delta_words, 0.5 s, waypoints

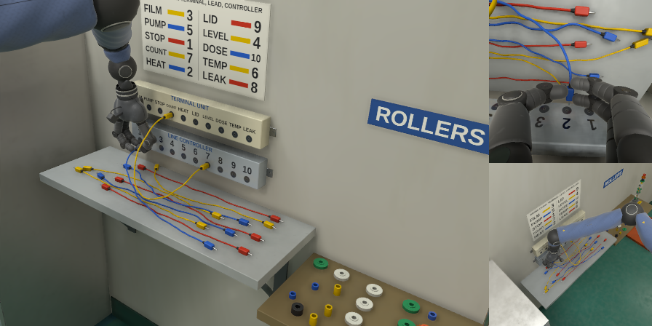R -298 606 1325, 8 99 13, -83 -1 56, 4, tips 0 -15 158, 15 9 160, -15 14 160. Base. Camera 697, 2 43 90, 100 -5 0

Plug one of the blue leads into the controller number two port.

R right 5 up 1 away 5 tipaway 0 close 4t500512494i500489494m500490495 B500500500
